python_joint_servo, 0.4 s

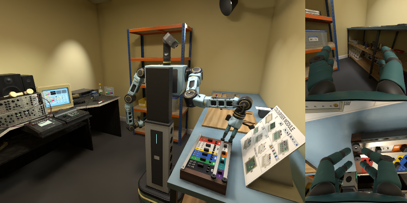R joints -62 -1 100 86 61 -112 89, -241 -497 942, 4 26 -97, -99 15 0, 23, tips 19 -19 131, 19 20 131, -19 18 130, -19 -18 130. L joints -9 34 -80 38 48 96 89, 204 261 733, 83 -54 10, -55 -84 4, 112, tips 19 66 131, 19 -66 131, -19 -66 131, -19 66 131. Torso joints 766. Base. Camera -1157 -463 1401, 86 43 -28, 44 -90 -2
right.servo_j([-1.086, -0.020, 1.752, 1.508, 1.064, -1.957, 1.558])
right.gripper.move(0.023)
right.move_thumb(0.019, -0.019, 0.131)
right.move_index(0.019, 0.020, 0.131)
right.move_middle(-0.019, 0.018, 0.130)
right.move_ring(-0.019, -0.018, 0.130)
left.servo_j([-0.152, 0.600, -1.389, 0.657, 0.835, 1.676, 1.545])
left.gripper.move(0.112)
left.move_thumb(0.019, 0.066, 0.131)
left.move_index(0.019, -0.066, 0.131)
left.move_middle(-0.019, -0.066, 0.131)
left.move_ring(-0.019, 0.066, 0.131)
torso.move(0.766)
base.move(0.000, 0.000, 0.000)

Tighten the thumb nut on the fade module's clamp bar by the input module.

right.servo_j([-1.178, -0.105, 1.613, 1.694, 0.975, -1.786, 0.665])
right.move_middle(-0.019, 0.019, 0.131)
right.move_ring(-0.019, -0.020, 0.131)
left.servo_j([-0.151, 0.589, -1.389, 0.639, 0.835, 1.681, 1.551])
torso.move(0.768)
